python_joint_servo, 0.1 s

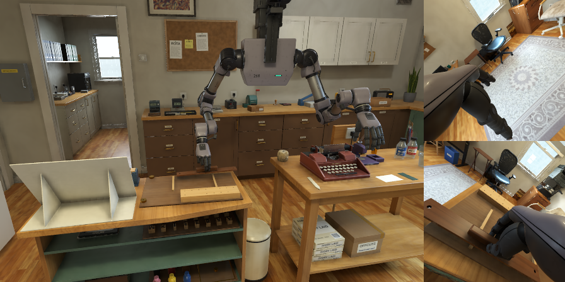R joints -38 24 114 21 -37 2, 264 -348 913, -1 4 -100, 99 14 0, 13, tips 14 32 125, 21 59 126, 5 60 125, -12 41 59, -27 38 54. L joints 6 21 119 18 -86 10, 488 351 1126, 0 0 -100, -100 0 0, 96, tips 15 12 123, 26 -105 124, 5 -106 125, -16 -106 122, -40 -102 103. Torso joints 666. Base. Camera 1566 -318 1478, -95 0 -30, 0 100 -1
right.servo_j([-0.672, 0.417, 1.984, 0.359, -0.637, 0.035])
right.gripper.move(0.013)
right.move_thumb(0.014, 0.032, 0.125)
right.move_index(0.021, 0.059, 0.126)
right.move_middle(0.005, 0.060, 0.125)
right.move_ring(-0.012, 0.041, 0.059)
right.move_little(-0.027, 0.038, 0.054)
left.servo_j([0.099, 0.374, 2.073, 0.318, -1.497, 0.178])
left.gripper.move(0.096)
left.move_thumb(0.015, 0.012, 0.123)
left.move_index(0.026, -0.105, 0.124)
left.move_middle(0.005, -0.106, 0.125)
left.move_ring(-0.016, -0.106, 0.122)
left.move_little(-0.040, -0.102, 0.103)
torso.move(0.666)
base.move(0.000, 0.000, 0.000)

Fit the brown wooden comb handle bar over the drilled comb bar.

right.servo_j([-0.679, 0.507, 2.082, 0.372, -0.707, 0.111])
right.gripper.move(0.000)
right.move_thumb(0.018, 0.054, 0.117)
right.move_index(0.021, 0.047, 0.121)
right.move_middle(0.005, 0.051, 0.122)
right.move_ring(-0.011, 0.041, 0.058)
right.move_little(-0.027, 0.039, 0.052)
left.servo_j([0.100, 0.372, 2.072, 0.317, -1.497, 0.178])
